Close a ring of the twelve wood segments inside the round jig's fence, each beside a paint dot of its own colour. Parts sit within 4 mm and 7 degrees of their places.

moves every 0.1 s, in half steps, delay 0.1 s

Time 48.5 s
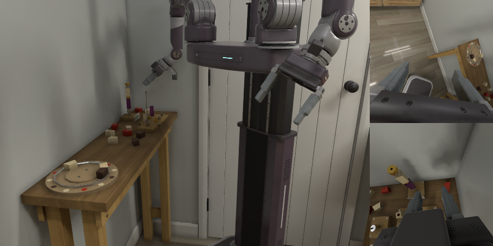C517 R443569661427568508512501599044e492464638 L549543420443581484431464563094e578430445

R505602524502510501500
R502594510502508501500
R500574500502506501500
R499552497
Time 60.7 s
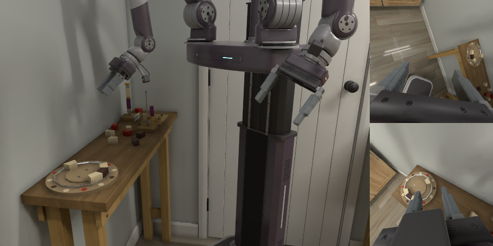C517 R424549513437567461448501585044e461441537 L549543419443581484431464563094e578430445

R503500621502522501500
R503500621502522501500
R502500623500524500500
R502498623501524498500
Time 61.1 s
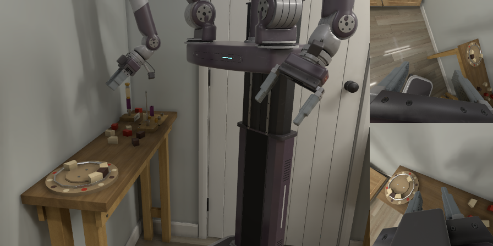C517 R424549538432567471461500592044e456442554 L549543419443581484431464563094e578430445

R503498621501524498500
R503500621500524500500
R504500622502524501500
R504500622503524499500
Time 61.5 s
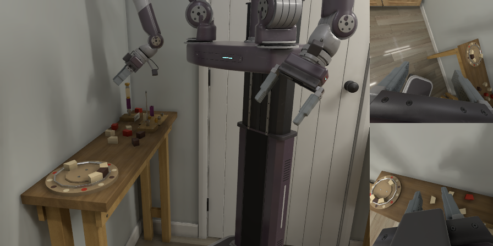C517 R424549564428568482477501597044e456442576 L549543419443581484431464563094e578430445

R503500621501524498500
R503500621501524498500
R503500621501522498500
R503500621501522498500
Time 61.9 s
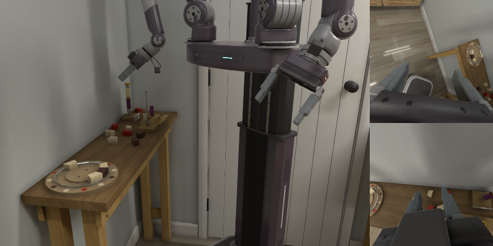C517 R425549589427568494493501600044e463441596 L549543419443581484431464563094e578430445

R503500621503522499500
R503500621503522499500
R503500619501522498500
R505498620501522498500
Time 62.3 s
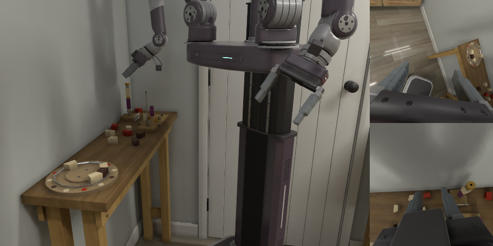C517 R426549614427568505508501600044e471441609 L549543420443581484431464563094e578430445

R504498622501522498500
R503500619501520498500
R503502619503520499500
R503508619503518499500
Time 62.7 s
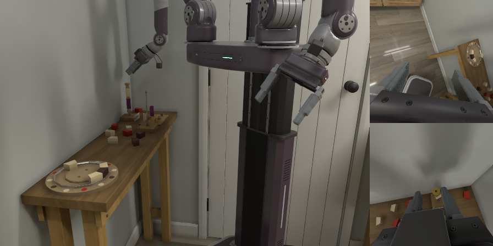C517 R426549639429569515522501597044e477442617 L549543420443581484431464563094e578430445

R505518615501518498500
R504538606500516500500
R503560595502516501500
R503582573503514499500
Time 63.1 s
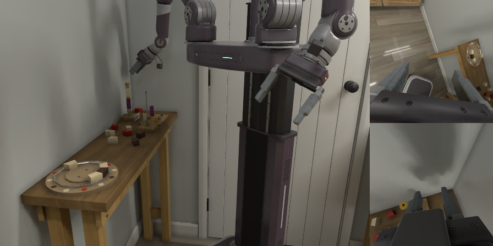C517 R427556665432569524535501594044e480454629 L549543420443581484431464563094e578430445

R503598549501514498500
R502608527501512498500
R502610512502510501500
R503604503502508501500e489600511
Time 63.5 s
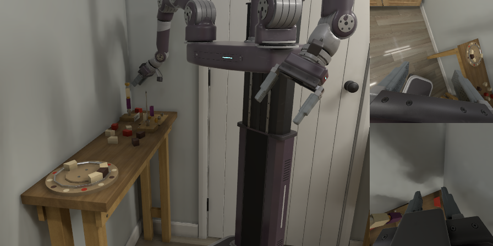C517 R427574674434570529541501591044e478470634 L549543420443581484431464563094e578430445

R503594499503508499500e491590507 Le499500502
R501574498
R501552498500504500500
R503526499500502500500
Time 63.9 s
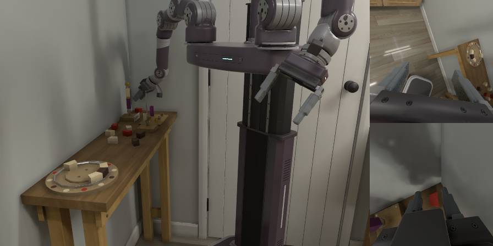C517 R427594675436569533546500589044e476488635 L549543420443581484431464563094e578430445

R503508499
hold
hold
hold
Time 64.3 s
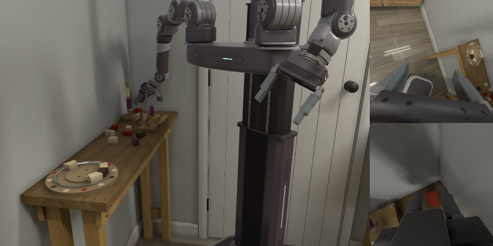C517 R428598675436569533546500589044e477492635 L549543420443581484431464563094e578430445

hold
R500498496
R501498494
hold
R499498497
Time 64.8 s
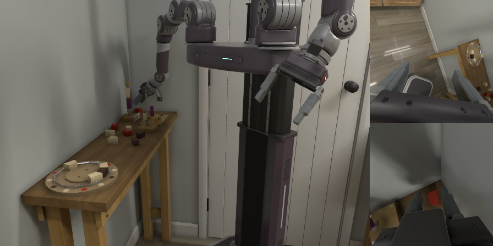C517 R428598675436569533546500589044e476492635 L549543420443581484431464563094e578430445

hold
hold
R495514502
R489530506500498500495
R489536506
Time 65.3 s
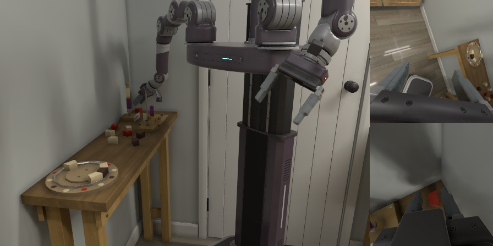C517 R427600675436569533546500589044e476493634 L549543420443581484431464563094e578430445

R491532505500500500492
R495524502
R499516497
R501504498502500501500
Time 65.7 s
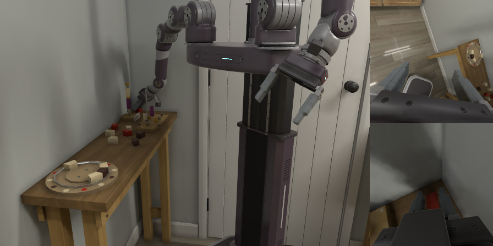C517 R425606676436569532546501589035e476502633 L549543420443581484431464563094e578430445

hold
hold
R501500498500500500465
hold
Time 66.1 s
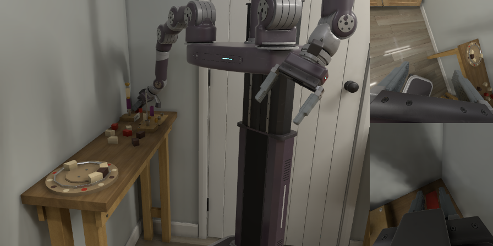C517 R425607676436569533546500589035e476503633 L549543420443581484431464563094e578430445

hold
hold
R501498498
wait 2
R500466500
R500430500
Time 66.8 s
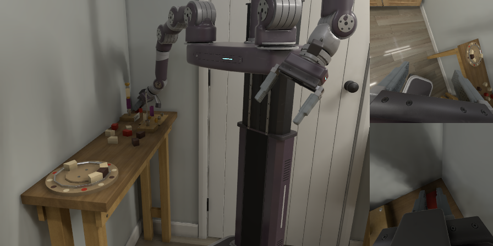C517 R425606676436569533546501589024e476503633 L549543420443581484431464563094e578430445

R501402498
R499390497
R499384497
R500386496
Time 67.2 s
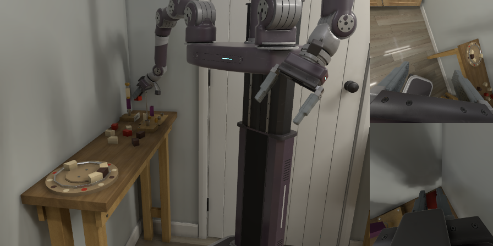C517 R425583676436569533546500589024e475478634 L549543420443581484431464563094e578430445

R498386490
R495388481
R492396462
R490406441
